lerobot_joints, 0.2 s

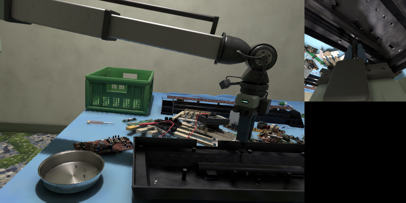R joints 16 83 279 279 0 -83 30, 1061 -289 108, 0 0 -100, -72 -69 -1, 18. Camera 746 -846 342, 9 96 -26, 99 -7 8
{"j1.pos": 16.0, "j2.pos": 83.0, "j3.pos": 279.5, "j4.pos": 279.4, "j5.pos": 0.2, "j6.pos": -82.8, "j7.pos": 30.0, "grip.pos": 19}

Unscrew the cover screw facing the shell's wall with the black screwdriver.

{"j1.pos": 16.1, "j2.pos": 82.7, "j3.pos": 279.6, "j4.pos": 279.5, "j5.pos": 0.0, "j6.pos": -82.5, "j7.pos": 1.1, "grip.pos": 10}
